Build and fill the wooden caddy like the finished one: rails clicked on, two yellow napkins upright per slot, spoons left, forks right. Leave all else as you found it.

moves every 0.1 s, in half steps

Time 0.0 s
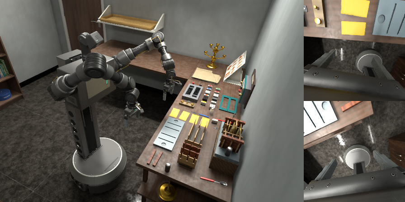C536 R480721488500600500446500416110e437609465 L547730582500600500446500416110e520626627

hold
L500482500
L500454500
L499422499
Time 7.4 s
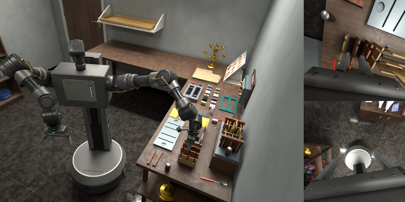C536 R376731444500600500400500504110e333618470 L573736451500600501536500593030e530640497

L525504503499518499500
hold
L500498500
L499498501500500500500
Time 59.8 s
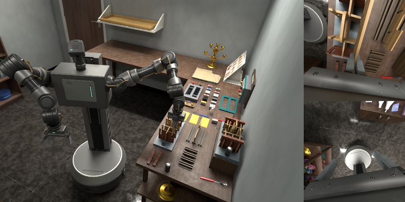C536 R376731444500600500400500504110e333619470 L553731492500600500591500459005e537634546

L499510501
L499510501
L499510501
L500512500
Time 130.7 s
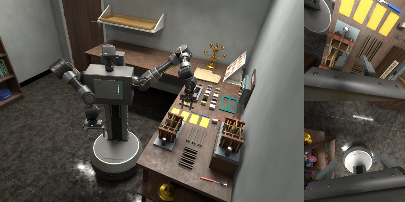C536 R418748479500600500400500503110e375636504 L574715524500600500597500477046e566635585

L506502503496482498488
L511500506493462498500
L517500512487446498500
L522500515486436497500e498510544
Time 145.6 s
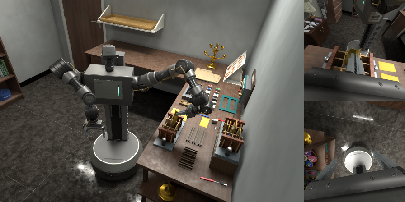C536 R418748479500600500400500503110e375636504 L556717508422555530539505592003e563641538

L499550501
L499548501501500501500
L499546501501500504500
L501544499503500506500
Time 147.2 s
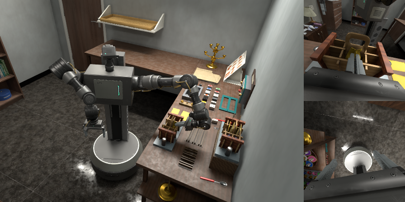C536 R418748479500600500400500503110e375636504 L557740508415542533538505592011e572662530

hold
hold
hold
L503498500
L520482492
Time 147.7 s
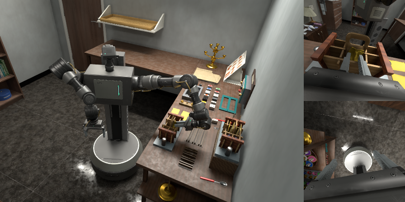C536 R418748479500600500400500503110e375636504 L557740508415542533538505592024e572662530

L536460485
L533426485
L520396492
L506380497e473428521
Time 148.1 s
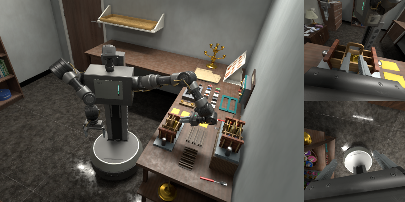C536 R418748479500600500400500503110e375636504 L563727506415542533538505592024e567655528

L500382500e481432538
L499408501e492452541
L501440501e496472531
L500470500e500488517
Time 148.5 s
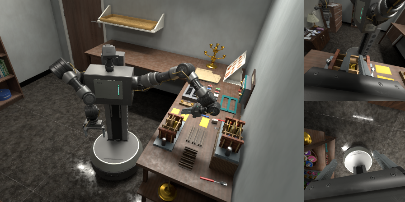C536 R418748479500600500400500503110e375636504 L563707506416542533538505592024e564644535

Le500496506
hold
hold
R500496500 L500496500
R500484500e500482500 L500484500e500484500
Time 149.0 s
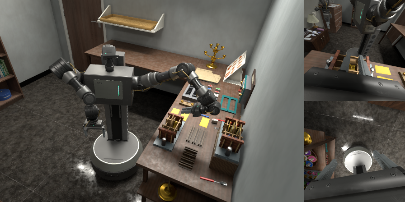C536 R418747479500600500400500503110e375636504 L563706506415542533538505592024e564644535

R500466500e500466500 L500466500e500466500
R499450501e499452501 L499450501e499452501
R499446501e497450503 L499446501e499452501
R500448500e498452504 L499448501e499452501
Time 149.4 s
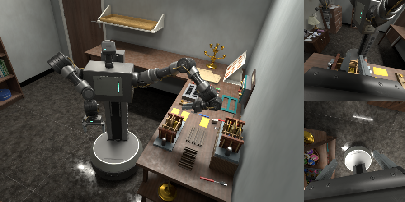C536 R418737479500600500400500503110e375627504 L563696506415542533538505592024e564635536

R500456500e500456500 L500456500e500456500
R500462500e503460497 L500462500e501460499
R500472500e504466493 L500470500e504464499
R500484500e503480494 L500482500e504478499
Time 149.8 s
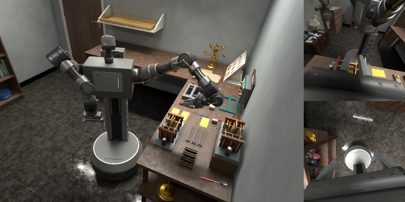C536 R418730479500600500400500503110e375619504 L563688506415542533538505592024e564627536

hold
L500502500
hold
hold
hold
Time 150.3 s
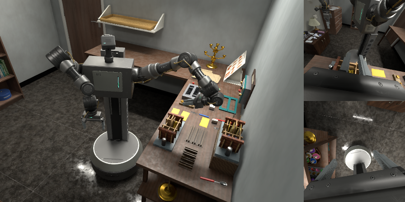C536 R418730479500600500400500503110e375618504 L563689506415542533538505592024e564626536

B497500498
B488500491
B475500480
L497496506 B462501468
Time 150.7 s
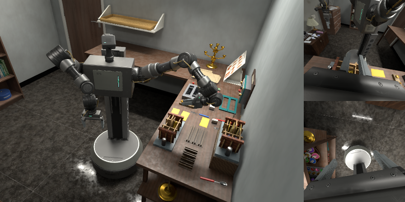C536 R415730485500600501400500506110e374618509 L561689507416541536541504591024e564626538

R496496510 B451502458
B442503452
B436503449
L501500499 B432504447
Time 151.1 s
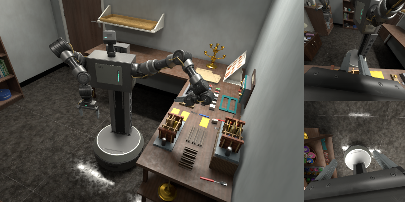C536 R403730508500600500402500517110e365618539 L551688514421542545551504586024e557626543

B432504447
B435503450
B440503456
R500500497 B449502461
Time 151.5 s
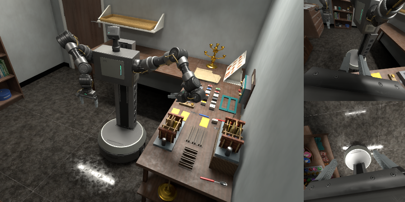C536 R394730543500600500406500533110e361618575 L540688525429542557564505576024e552626552

B459502469
L500502497 B472501480
B485501490
R500502494 L502502496
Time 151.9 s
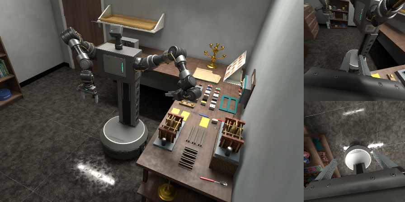C536 R392730555500600500407500538110e361618593 L538688530432542560568505573024e549626557

hold
R500502497
hold
L500498506
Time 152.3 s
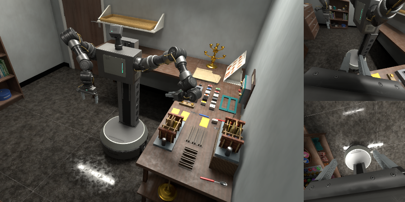C536 R392730554500600500407500537110e361618593 L538688529432542560568505573024e550626557

hold
hold
hold
L524502510483502508510 B500500500
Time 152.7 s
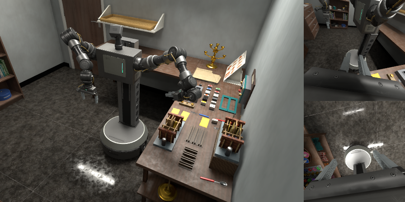C536 R392730554500600500407500538110e361618593 L538689529432542560568505573024e550626557

L552504525464504515500
L577510537447506520500
L588518540437508521500
L590528539432510521500
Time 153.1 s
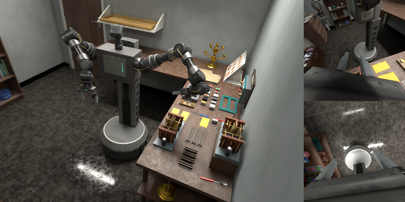C536 R392730555500600500407500537110e361618593 L554691536428553545568541561034e560625569

L587534533429510518500
L584538530428508514500
L584544527428508511500
L584548525429506504500
